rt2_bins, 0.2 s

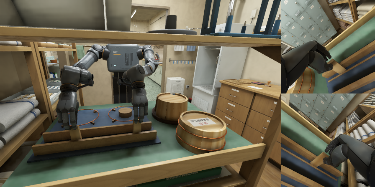R 780 -274 933, 4 -1 -100, 100 0 4, 20, tips 17 28 124, 25 63 125, 6 65 125, -13 40 66. L 780 -3 933, 4 0 -100, -100 0 -4, 19, tips 16 -29 124, 25 -65 125, 6 -64 125, -13 -40 66. Base. Camera 1291 -102 1227, -93 21 -32, 21 98 1

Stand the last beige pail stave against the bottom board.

0 128 128 124 128 128 128 229 128 132 128 128 124 128 128 124 128 128 128 128 128 128 123 128 128 128 226 128 125 128 128 132 128 128 132 128 128 128 128 128 128 128
